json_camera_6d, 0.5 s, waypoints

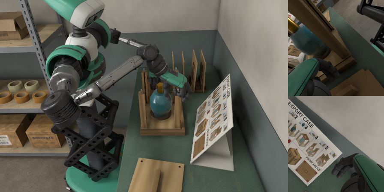R 124 6 904, 5 82 57, 100 -1 -8, 41, tips 15 19 124, 24 74 125, 6 74 126, -10 41 66, -21 40 59. L 59 -68 1531, 6 82 57, 1 -57 82, 44, tips 15 -18 124, 24 -76 125, 6 -76 125, -10 -40 66, -22 -39 60. Base. Camera 899, -6 -82 -57
{"right": {"position": [0.124, 0.006, 0.904], "rotation": [0.065, -0.571, 0.818, 0.996, -0.007, -0.084], "gripper": 0.041, "thumb": [0.015, 0.019, 0.124], "index": [0.024, 0.074, 0.125], "middle": [0.006, 0.074, 0.126], "ring": [-0.010, 0.041, 0.066], "little": [-0.021, 0.040, 0.059]}, "left": {"position": [0.059, -0.068, 1.531], "rotation": [-0.998, 0.044, 0.045, 0.012, -0.571, 0.821], "gripper": 0.044, "thumb": [0.015, -0.018, 0.124], "index": [0.024, -0.076, 0.125], "middle": [0.006, -0.076, 0.125], "ring": [-0.010, -0.040, 0.066], "little": [-0.022, -0.039, 0.060]}, "base": [0.000, 0.000, 0.000]}

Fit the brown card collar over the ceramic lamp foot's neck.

{"right": {"position": [0.126, 0.009, 0.892], "rotation": [0.069, -0.576, 0.814, 0.996, -0.004, -0.087], "gripper": 0.041, "thumb": [0.014, 0.018, 0.124], "index": [0.024, 0.074, 0.125], "middle": [0.006, 0.075, 0.126], "ring": [-0.010, 0.041, 0.065], "little": [-0.021, 0.040, 0.059]}, "left": {"position": [0.059, -0.069, 1.531], "rotation": [-0.998, 0.045, 0.043, 0.010, -0.572, 0.820], "gripper": 0.044, "thumb": [0.015, -0.017, 0.124], "index": [0.024, -0.076, 0.125], "middle": [0.006, -0.077, 0.125], "ring": [-0.010, -0.040, 0.066], "little": [-0.021, -0.039, 0.059]}, "base": [0.000, 0.000, 0.000]}
